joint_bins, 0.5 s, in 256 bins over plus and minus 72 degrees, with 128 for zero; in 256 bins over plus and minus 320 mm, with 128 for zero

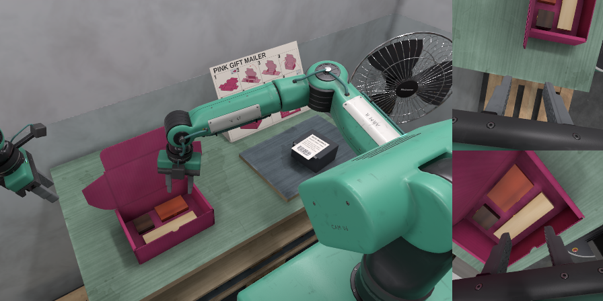R joints 102 11 -105 86 -75 72 -76, 593 63 157, 0 13 -99, -53 -84 -11, 46. L joints 105 54 -98 79 113 -86 -64, 670 362 264, 4 -31 -95, -100 -3 -3, 44. Torso joints 620. Base. Camera 5 256 866, 63 -37 -68, -52 -85 -2

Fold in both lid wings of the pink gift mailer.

129 161 132 144 139 117 163 100 128 128 128 128 128 128 128 101 128 128 128 128
